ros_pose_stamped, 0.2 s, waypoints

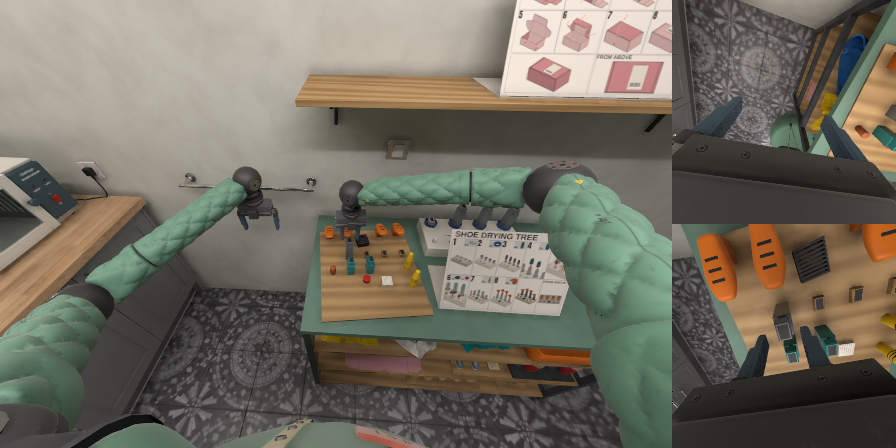R 770 -8 961, 0 0 -100, 12 -99 0, 45. L 760 330 1005, 0 0 -100, 6 -100 0, 110. Base. Camera 149 8 1636, 71 4 -70, 6 -100 0
right_pose: {position: {x: 0.7704, y: -0.0083, z: 0.9613}, orientation: {x: 0.998, y: 0.062, z: -0.001, w: 0.002}}
right_gripper: {position: 0.0451}
left_pose: {position: {x: 0.7596, y: 0.3305, z: 1.0054}, orientation: {x: 1.000, y: 0.030, z: -0.002, w: 0.001}}
left_gripper: {position: 0.1100}
base: {forward: 0.0000, left: 0.0000, turn_left: 0.000}

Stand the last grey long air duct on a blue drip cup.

right_pose: {position: {x: 0.7716, y: -0.0094, z: 0.9419}, orientation: {x: 0.998, y: 0.062, z: -0.001, w: 0.002}}
left_pose: {position: {x: 0.7596, y: 0.3304, z: 1.0054}, orientation: {x: 1.000, y: 0.030, z: -0.002, w: 0.001}}
